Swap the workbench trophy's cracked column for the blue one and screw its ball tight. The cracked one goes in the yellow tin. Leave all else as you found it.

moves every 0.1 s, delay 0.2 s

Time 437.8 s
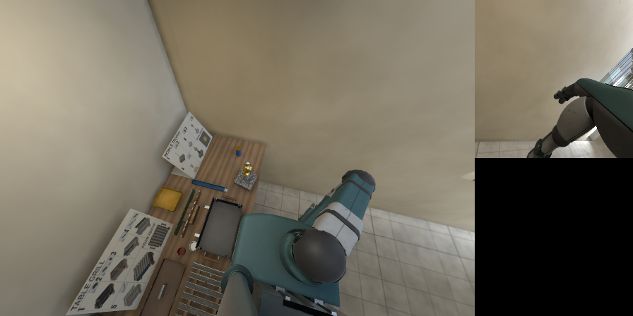C558 R598731305534588534567452556096t515488623i521606624m504606625e609635310

hold
R500502500
R500509500e500509500
R500517500e500518500
R500524500e500524500
R500528500e499527499
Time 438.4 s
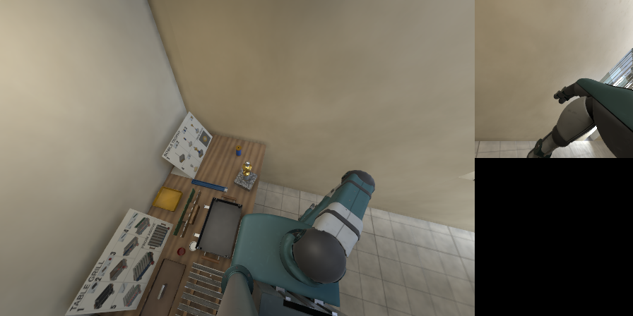C558 R598731305534588534567452556096t515488623i521606624m504606625e609635310

R500525500e499524499
R500520500e500520500
R500519500e500519500
R500519500e500519500
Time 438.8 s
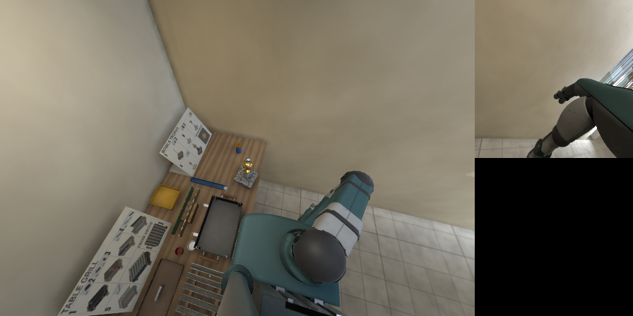C558 R598733305534588534567452556096t515488623i521606624m504606625e609636310

R500515500e501516501
R500508500e501510501
hold
hold
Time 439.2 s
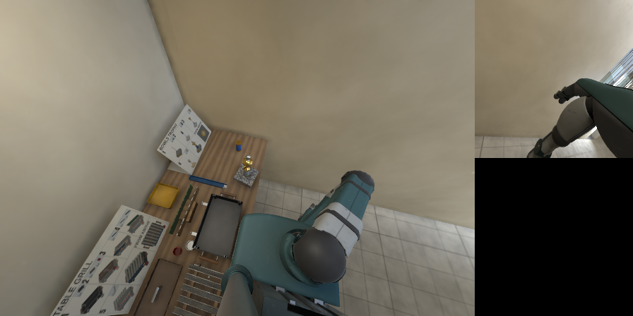C558 R598731305534588534567452556096t515488623i521606624m504606625e609635310

hold
hold
R497498505501500504500t500504501i500496501m500495500
R493496510503499509500t500506501i500493501m500499500
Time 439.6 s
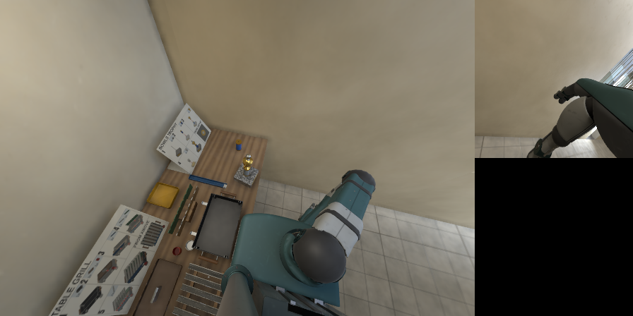C558 R598731305534588534567452556096t515488623i521606624m504606625e609635310

R487492519505499515500t500511503i500493502m500496501
R482489526506500521500t500506500i500496500m500495500
R478487532506501526500t500505500i500496500m500492500
R475486535505502528500t500501499m500496499
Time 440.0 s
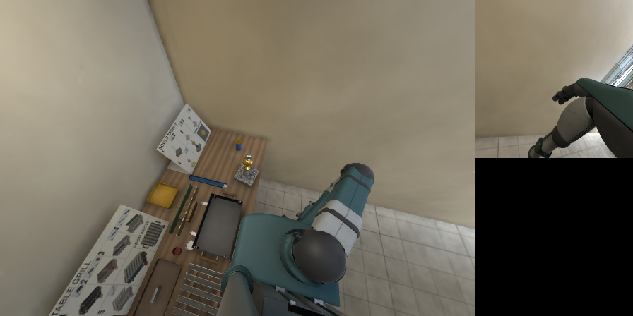C558 R593728312516590540575463554088t515497625i521598626m504602626e605626317

R474485536503504529500t500501500i500497500m500495500
R473485537501505529500t500511501i500494501m500496500
R472484536499507528500t501524500i500485501m500492500
R472482535497508526500t500504500i500498500m500498500
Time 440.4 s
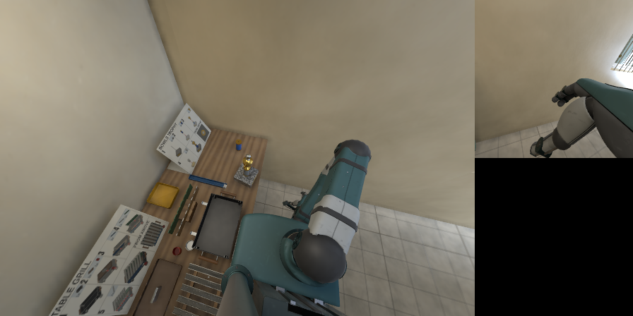C558 R581722327482587545587493549079t515500625i521594626m504595625e591605328

R472480533495510525500t500492499i500505499m500501500
R471478531494511524500
R470476529492513522500
R469473527491514521500
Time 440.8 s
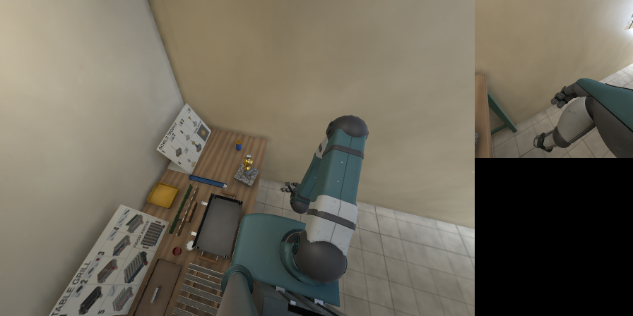C558 R569714341458579545589528536075t515503625i521593626m504594625e575583330

R469471525489515519500
R468469523488515517500
R468466521488516515500
R467464519487517513500
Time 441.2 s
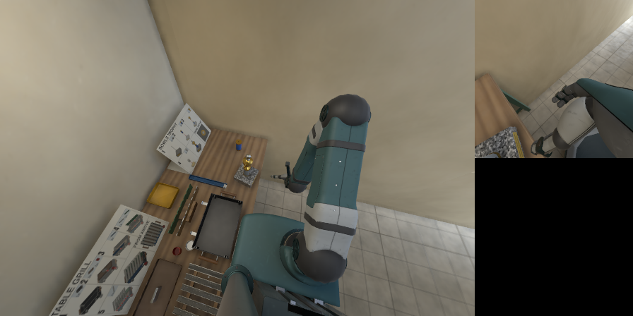C558 R556702351446572545583555511079t515500625i521594626m504594625e559562322

R466462518486517511500
R466461517486518509500
R465460516486519507500
R465460516486519505500
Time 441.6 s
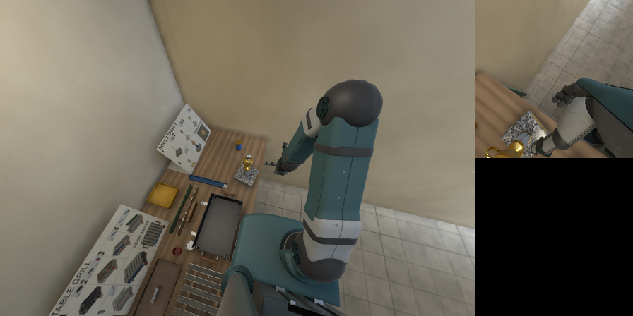C558 R543687359446571545572567480079t515500625i521594626m504594625e548547309

R467463516487517503500
R471467514488516501500
R478475511491512500500
R485483508494508499500
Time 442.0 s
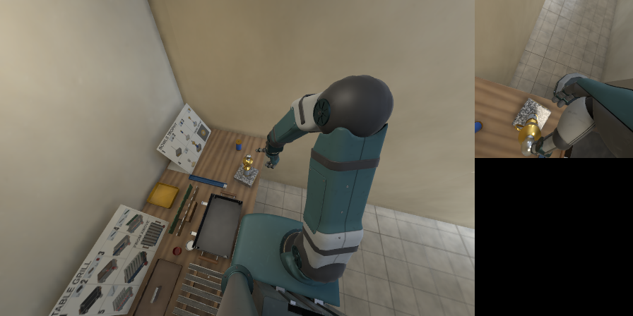C558 R530672365454577545559564451079t515500625i521594626m504594625e542542301

R493492504497504500500
hold
R501501500500500500500
hold
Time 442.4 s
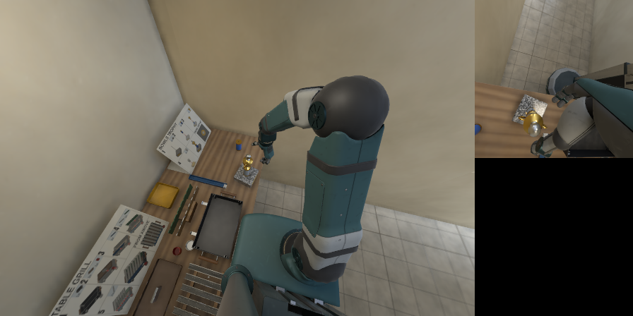C558 R526667366458580544555560443079t515500625i521594626m504594625e540541300

hold
hold
R496507502500499500500t500504500i500496500m500495500
R492514504500498500500
R487522506500497500500t500504500i500496500m500495500
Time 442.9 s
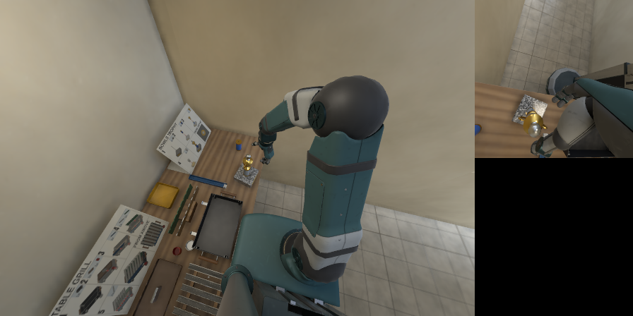C558 R526667366458580544555560443079t515500625i521594626m504594625e540542301

R485527507500497500500t500504500i500496500m500495500
R483530508500496500500t500504500i500496500m500495500
R484529509500496500500t500504500i500496500m500495500
R487525509t500504500i500496500m500495500
